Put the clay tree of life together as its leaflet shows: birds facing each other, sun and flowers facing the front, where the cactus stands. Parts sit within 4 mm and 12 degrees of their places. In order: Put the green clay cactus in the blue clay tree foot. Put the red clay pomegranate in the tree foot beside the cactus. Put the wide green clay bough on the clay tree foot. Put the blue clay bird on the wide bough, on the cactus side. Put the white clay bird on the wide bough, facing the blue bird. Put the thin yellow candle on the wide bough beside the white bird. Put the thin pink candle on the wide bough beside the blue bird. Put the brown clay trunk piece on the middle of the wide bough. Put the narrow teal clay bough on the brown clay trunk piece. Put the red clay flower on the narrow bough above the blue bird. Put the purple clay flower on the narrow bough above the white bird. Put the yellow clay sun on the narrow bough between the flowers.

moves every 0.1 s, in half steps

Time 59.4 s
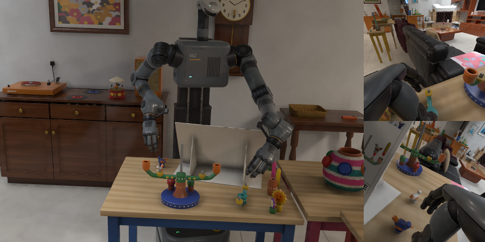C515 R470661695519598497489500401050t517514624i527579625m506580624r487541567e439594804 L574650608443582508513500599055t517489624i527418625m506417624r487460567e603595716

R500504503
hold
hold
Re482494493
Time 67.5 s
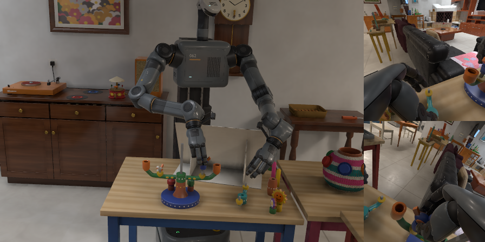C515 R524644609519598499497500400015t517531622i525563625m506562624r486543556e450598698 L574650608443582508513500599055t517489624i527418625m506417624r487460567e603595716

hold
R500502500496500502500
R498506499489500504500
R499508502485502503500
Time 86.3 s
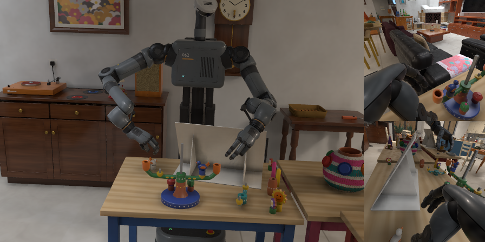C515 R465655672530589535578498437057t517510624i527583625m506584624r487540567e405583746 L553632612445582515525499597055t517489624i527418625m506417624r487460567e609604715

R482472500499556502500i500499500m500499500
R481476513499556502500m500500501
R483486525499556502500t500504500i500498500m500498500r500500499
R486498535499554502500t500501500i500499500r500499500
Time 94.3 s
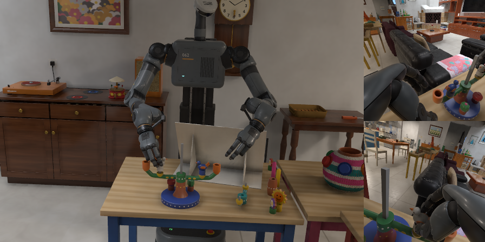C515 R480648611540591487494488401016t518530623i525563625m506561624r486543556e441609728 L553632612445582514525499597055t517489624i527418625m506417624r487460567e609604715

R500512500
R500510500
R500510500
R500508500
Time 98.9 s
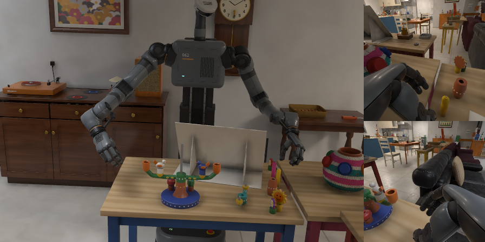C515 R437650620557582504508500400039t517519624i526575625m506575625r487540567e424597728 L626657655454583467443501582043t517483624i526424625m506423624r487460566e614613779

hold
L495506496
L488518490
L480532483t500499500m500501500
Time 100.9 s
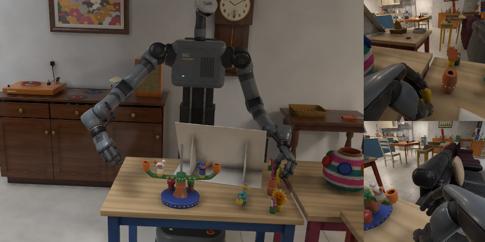C515 R437650620557582504508500400039t517519624i526575625m506575625r487540567e424597728 L616671647454583468443500582018t517470623i525436624m506436624r487460567e605619770

Lt500497500i500504500m500505500
Lt500501500i500499500m500505500
Lm500505500
Lt501494498i500503499m500502499
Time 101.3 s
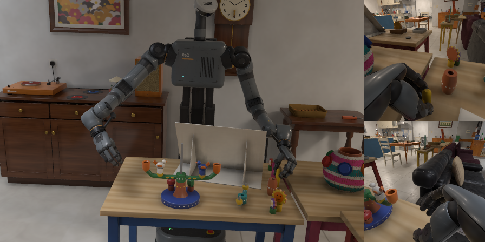C515 R437650620557582504508500400039t517519624i526575625m506575625r487540567e424597728 L616671647454583468443500582016t517471624i525437624m506441625r487460567e605619770

Lt502482495i499509498m500505497r500500497
Lt502481495
Lt501483495i499508498m500506497r500500497
L500490500t502480493i499512496m500510495r500500497
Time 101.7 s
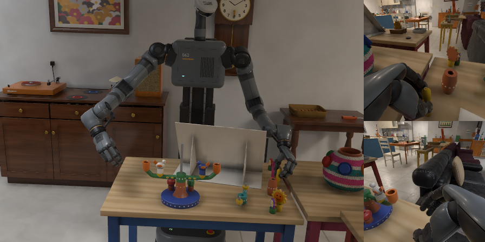C515 R437650620557582504508500400039t517519624i526575625m506575625r487540567e424597728 L616671647454583468443500582012t517467623i525438625m506440624r487460564e605619770

L500474500t502478492i499513495m500511494r500500497
L501446498t503477491i499514495m500513494r500500497
L498416496500504500500t503476491i499514495r500500497
L494394489500506500500
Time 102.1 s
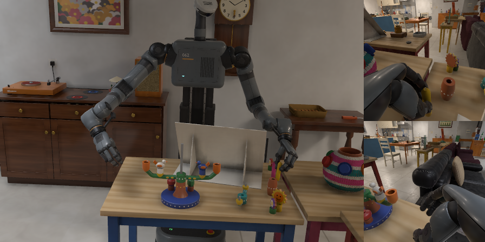C515 R437650620557582504508500400039t517519624i526575625m506575625r487540567e424597728 L615660647454583468443501582011t516467623i525439624m506440624r487460560e607618772

L489382480500508500500t504472489i499516495m500514493r500499497
L478378468500510500500t505469486i499517493m500516491
L467382458502510501500t505469486i499518493m500517491
L457388452502510501500r500499499
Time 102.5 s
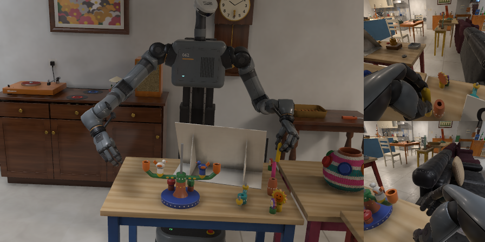C515 R437650620557582504508499400039t517519624i526575625m506575625r487540567e424597728 L611634641452583471449500586010t516466623i525439625m506440625r487459558e614616764

L445398447500510500500
L433406442500510500500
L423414442500510500500
L413424441500510500500
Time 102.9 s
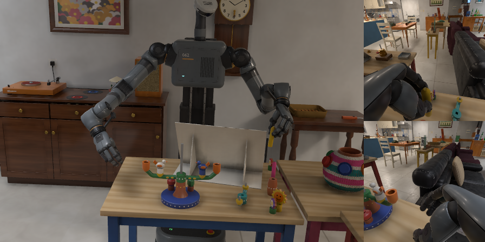C515 R437650620557582504508499400039t517519624i526575625m506575625r487540567e424597728 L597614629450583475455500589010t516466623i525439625m506440625r487458557e617613746

L404436443498510499500
L397446448498508499500
L389454451500508500500
L385464456499510502500
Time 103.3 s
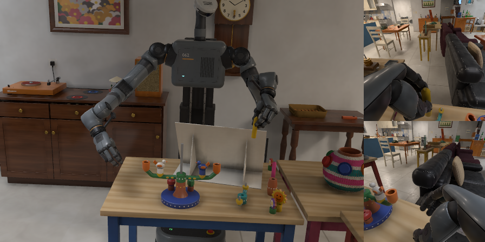C515 R437650620557582504508500400039t517519624i526575625m506575625r487540567e424597728 L575602618449583479461500592010t516466623i525439625m506440625r487458557e611610726

L381472460499510502500
L380480465498510499500
L376486469498510499500
L373494475499508502500e445482450
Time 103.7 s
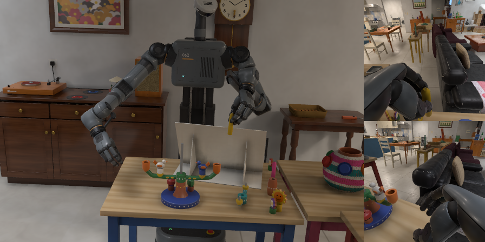C515 R437650620557582504508500400039t517519624i526575625m506575625r487540567e424597728 L548597610448583482469500595010t516466623i525439625m506440625r487458557e600606712

L374500481499508502500
L376506485499510502500
L373512488499510502500
L373518494498508499500
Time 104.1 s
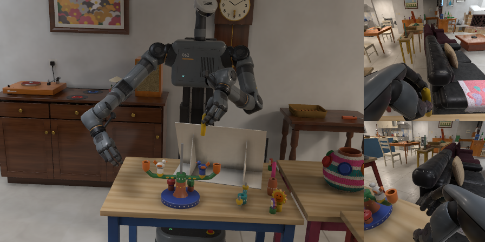C515 R437650620557582504508500400039t517519624i526575625m506575625r487540567e424597728 L521599606446583486475500597010t516466623i525439625m506440625r487458557e587603703

L372524498498508499500e436482476
L375530501499510502500e454472474
L378536503499510502500e471462467
L383546507499510502500e477452462
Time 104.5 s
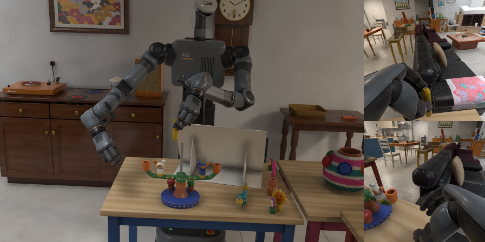C515 R437650620557582504508499400039t517519624i526575625m506575625r487540567e424597728 L493605607446583490482501598010t516466623i525439625m506440625r487458557e576596697

L389556509499508502500t507470486r500499499e473448464
L400566509499508502500e460458476
L418574509500508500500e449484495
L444570510502508501500e454502508
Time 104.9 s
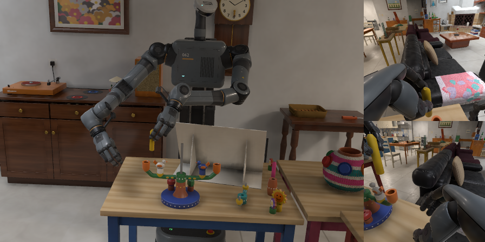C515 R437650620557582504508499400039t517519624i526575625m506575625r487540567e424598728 L472618608446584493488501599010t517466623i525438625m506441625r486457556e567588692

L469556508
L492536503499502502500
L502518501
hold
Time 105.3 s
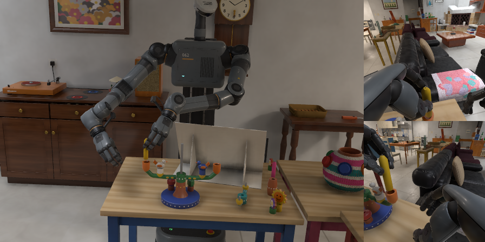C515 R437650620557582504508500400039t517519624i526575625m506575625r487540567e424598728 L468627609445584494491501600010t518466623i525438625m506441625r486457556e563590694

hold
hold
L500502500498500499500t504470487i498519492
L500506503494500498500
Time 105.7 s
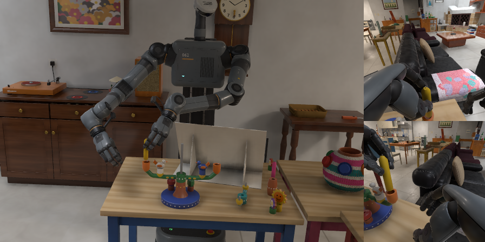C515 R437650620557582504508500400039t517519624i526575625m506575625r487540567e424598728 L468627609446584493491502600010t518466623i525438625m506441625r486457556e563590694

L499508504490500496500
L499508504490500496500
L499510504491500498500
L500512503
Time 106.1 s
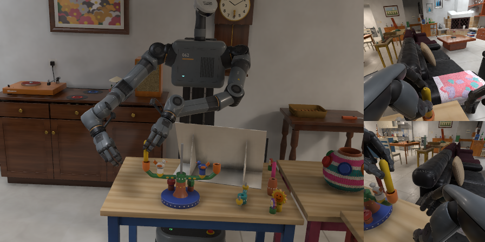C515 R437650620557582504508500400039t517519624i526575625m506575625r487540567e424597728 L467629610447584488491509599010t517466623i525438625m506441625r486457556e563591695

L500512500
L501508498
L500508500
L500510500
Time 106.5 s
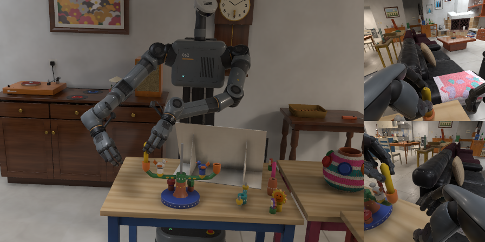C515 R437650620557582504508500400039t517519624i526575625m506575625r487540567e424598728 L467631610447584487491509599010t517466623i525438625m506441625r486457556e562592696

L502510501500502500500
L502510501
L502510501502502501500
L500510503
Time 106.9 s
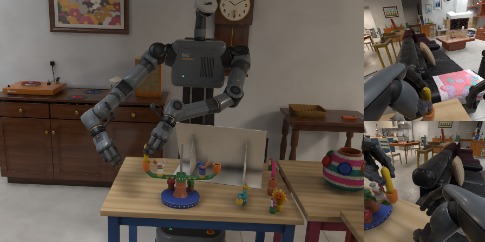C515 R437650620557582504508500400039t517519624i526575625m506575625r487540567e424598728 L467633610447584488492509599010t517466623i525439625m506441625r486457556e562593696

L500508503
hold
L500500500
hold
hold
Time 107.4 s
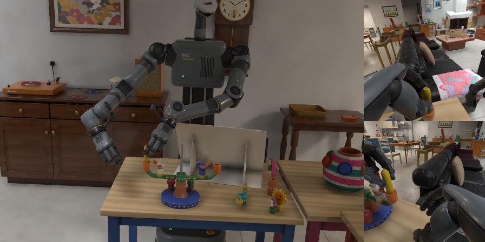C515 R437650620557582504508500400039t517519624i526575625m506575625r487540567e424597728 L467634610447584488492509599010t517466623i525439625m506441625r486457556e562593697

L502498501501502498500
L503498503501504498500
L502498501500504497500
L502500501
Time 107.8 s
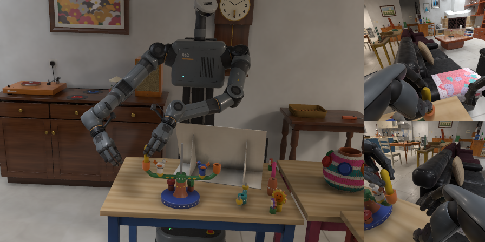C515 R437650620557582504508500400039t517519624i526575625m506575625r487540567e424598728 L468634610448585490494508599010t517466623i525439625m506441625r486457556e563593696

hold
hold
Lt503477491i499515494m500513493
Lt501492498i500505499m500505498
Lt500501500i500499500m500499500
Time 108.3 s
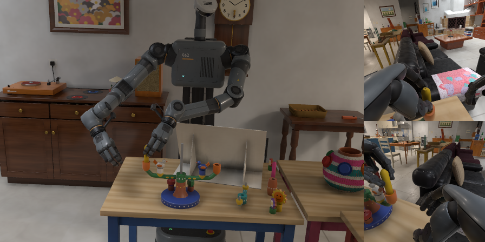C515 R437650620557582504508500400039t517519624i526575625m506575625r487540567e424598728 L468634611448585490495508599011t517467623i525438625m506441625r486457556e563593696

Lt500501500i500499500m500498500
Lt500501500i500498500m500497500
Lt500502500i500498500m500497500
Lt500505500i501495500m500494500r500501502
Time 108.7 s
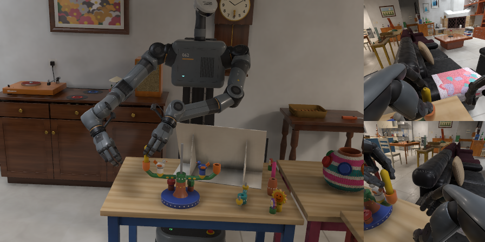C515 R437650620557582504508500400039t517519624i526575625m506575625r487540567e424598728 L468634611448585490495508599016t517469623i525435625m506438625r486457556e563593696

Lt500508500i501493500m500492500r500501505
Lt500506500i500495500m500494500r500501505
Li500498500r500501505
Lr500501505
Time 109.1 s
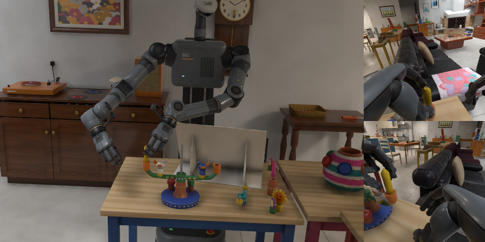C515 R437650620557582504508500400039t517519624i526575625m506575625r487540567e424598728 L468634611448585490495508599029t517476623i526430625m506431625r487458561e563593696

Lr500501505
hold
hold
R507500514 L500482500
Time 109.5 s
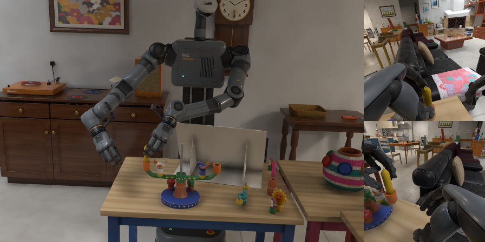C515 R437650620557582504508500400039t517519624i526575625m506575625r487540567e424598728 L468634611448585490495508599029t517476623i526430625m506431625r487459566e563593696

R516500530 L500460500
R529500555 L503430500e519480482
R542500576 L511410502502498501500m500499500e527476478
R552502595 L546412502502494501500e551486484
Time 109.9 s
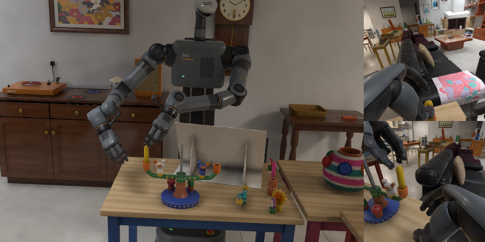C515 R443650630557582504507499400039t517519624i526575625m506575625r487540567e420602741 L469621610448585490494508599030t517476623i526430625m506431625r487459566e567589693

R558500601 L584430504500490500500t500501500e575500493
R557500597 L611448503500486500500e590510503
R551500584 L622460505503486500500i500499500e593512512
R537502561 L623470508503488500500e592510519
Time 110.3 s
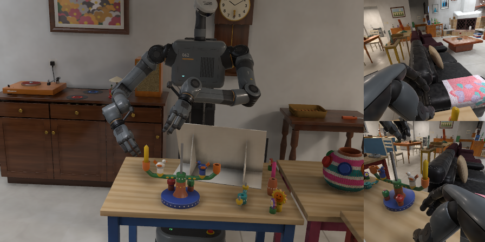C515 R454650651557582503507499400039t517519624i526575625m506575625r487540567e418606762 L490608611449584485485508599031t517477623i526430625m506430625r487459566e584591693

R521500540 L623474511503488500500t500501500m500499500e593508525
R510500519 L624478512503486500500e590506530
L624482515503486500500i500499500e586504538
L626486516503486500500m500499500e585502545
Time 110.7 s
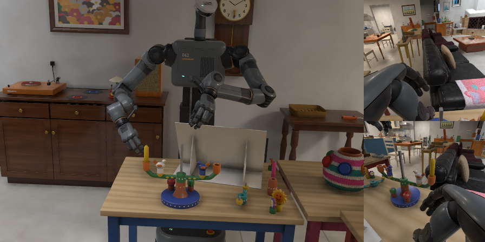C515 R457650656557582504507499400039t517519624i526575625m506575625r487540567e418606767 L516603614450585481475507597032t517477623i526429625m506429625r487459566e604592700

L625488521503486500500t500501501e584498549
L625492524503486500500t500501501e583494556
L625494526503486500500t500501500i500499500m500499500
L624498531503486500500
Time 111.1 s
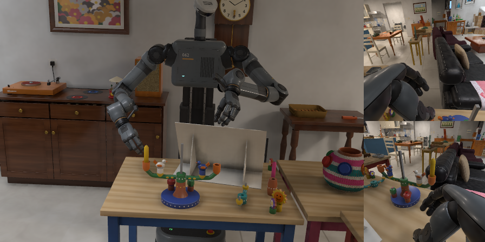C515 R457650656557582504508499400039t517519624i526575625m506575625r487540567e418606767 L543601619452585477465506594034t516479624i526428625m506428625r487459566e621591712

L623500532502488501500
L623504535502488501500t500501500
L622508539503486500500m500499500e567472587
L618510544503486500500
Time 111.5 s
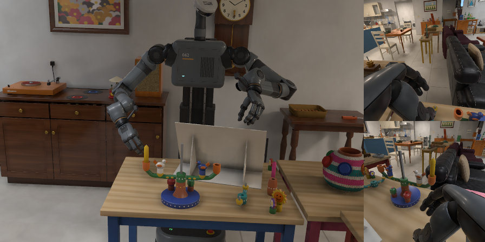C515 R457650656557582504508499400039t517519624i526575625m506575625r487540567e418606767 L569601626454584473456504590036t516479624i526427625m506427625r487459566e636588730

L615514547503486500500t500501500i500499500
L611520551503486500500
L610526556500486500500t500501500m500499500
L606532560500486500500
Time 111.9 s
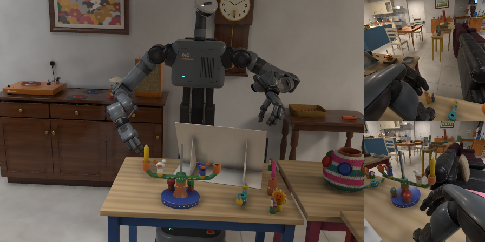C515 R457650656557582504508499400039t517519624i526575625m506575625r487540567e418606767 L594605637456584469448503585037t516480624i526426625m506426625r487459566e645583752

L603538565503486500500t501501500i500499500
L594544568503486500500
L589552572502486501500t500501500m500499500
L579560577502486501500t500501500
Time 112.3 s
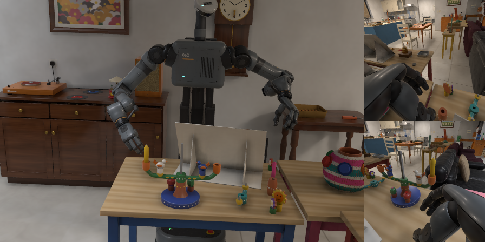C515 R457650656557582504508499400039t517519624i526575625m506575625r487540567e418606767 L614614651459584466439502579039t517481624i526426625m506426625r487459566e643583775

L570568581502486501500t500501500i500499500
L556576582501486498500t500501500e456508591
L541586581501486498500t500501500m500499500
L524596576502486501500t500501500
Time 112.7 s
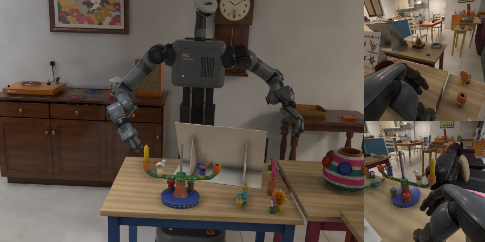C515 R457650656557582504508499400039t517519624i526575625m506575625r487540567e418606767 L627630668462585462431502573040t517482624i526425625m506425625r487459566e633585795

L506602569502486501500t500501500i500499500
L489600549502488501500
L476592527502490501500
L473570503500492500500
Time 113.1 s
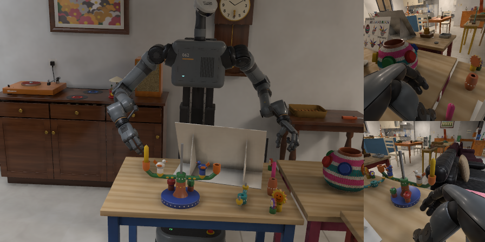C515 R457650656557582504508499400039t517519624i526575625m506575625r487540567e418606767 L627651679465585460425500566042t517482624i526424625m506424625r487459566e618596804

L478544492500494500500
L488522492
hold
hold
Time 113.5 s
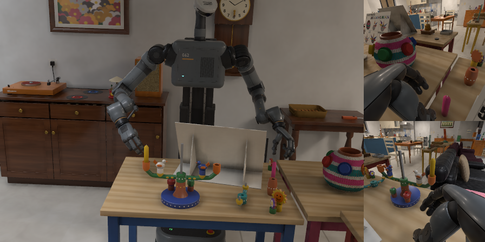C515 R457650656557582504508499400039t517519624i526575625m506575625r487540567e418606767 L623658678466585459423500564042t517482624i526424625m506424625r487459566e612601802

hold
L492510491e501506490
L484522481
L480532475
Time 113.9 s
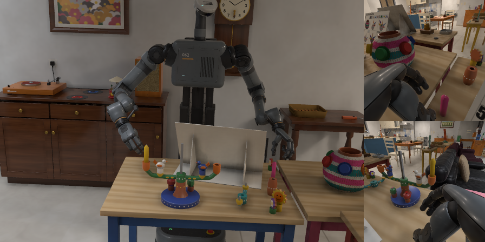C515 R457650656557582504508499400039t517519624i526575625m506575625r487540567e418606767 L622660676466585459423500564042t517482624i526424625m506424625r487459566e611603800

L478538470t500498500i500503500m500503500
L477536472t500495499i500504499m500503499
L478532476t500497500m500503500
L483528480t500496499i500503499m500502499
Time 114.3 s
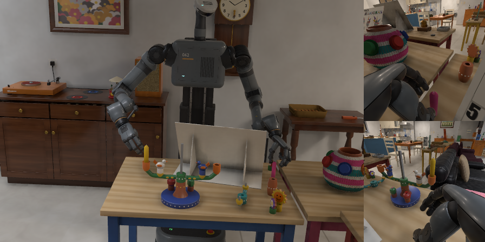C515 R457650656557582504508499400039t517519624i526575625m506575625r487540567e418606767 L617667670466585459423500564036t517479623i526427624m506427624r487459566e607610794

L484524481t501490499i500505500m500505499r500500498
L491512489t500499500i500500501m500501500r500500501
L497504497t500494499i500503500m500504499r500500499
Lt499505501i500498500m500499501r500500501
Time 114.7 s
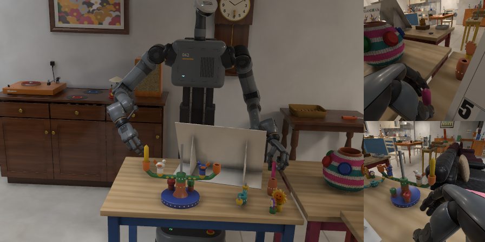C515 R457650656557582504508499400039t517519624i526575625m506575625r487540567e418606767 L615671668466585459423500564029t517475623i526430625m506430624r487459566e604612791

hold
Lt500501501i500502500m500501501
Lt500496500i500504500m500505500
hold
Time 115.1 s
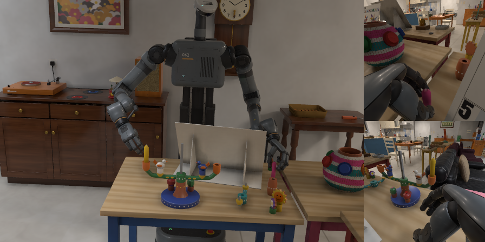C515 R457650656557582504508499400039t517519624i526575625m506575625r487540567e418606767 L615671668466585459423500564026t517474624i525432624m506432625r487459566e604612791

Lt500495500i500504500m500505500
Lt500496500i500504500m500505500
Li500504500m500505500
Lt500496500i500504500m500505500
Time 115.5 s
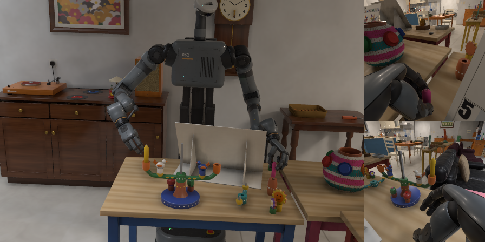C515 R457650656557582504508499400039t517519624i526575625m506575625r487540567e418606767 L615671668466585459423500564016t517470624i525436625m506438625r487459566e604612791

Lt500496500i500504500m500505500
Lt500498500i500505500m500505500
Lt501494498i500503499m500503498
Lt502481494i499508497m500508496r500500498
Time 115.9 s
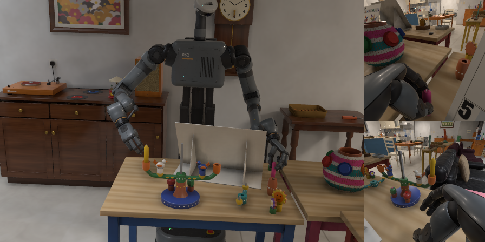C515 R457650656557582504508499400039t517519624i526575625m506575625r487540567e418606767 L615671668466585459423500564013t517469624i525439625m506441625r487459566e605612791

Lt504469487i499513495m500513493r500500497
Lt504467485i499516494m500515492
L500498500t504467485i499517493m500517491r500500497
L500484500t505469486r500500497
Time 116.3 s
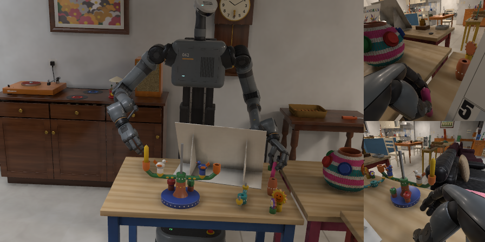C515 R457650656557582504508499400039t517519624i526575625m506575625r487540567e418606767 L615670668466585459423500564010t516466623i525438625m506440625r487459563e605612792

L504464498i499518493
L516440487500504500500r500500497e549478498
L531422474500508500500e577466485
L543416450500512500500
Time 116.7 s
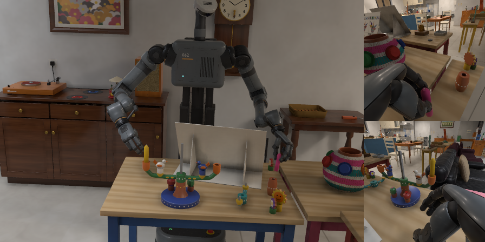C515 R457650656557582504508499400039t517519624i526575625m506575625r487540567e418606767 L620656664465585460426500567010t516466623i525439625m506441625r487459559e614608791

L547418427502514501500r500499498
L528422410502514501500
L500426402501514498500
L467430403500514497500r500499498e540488402
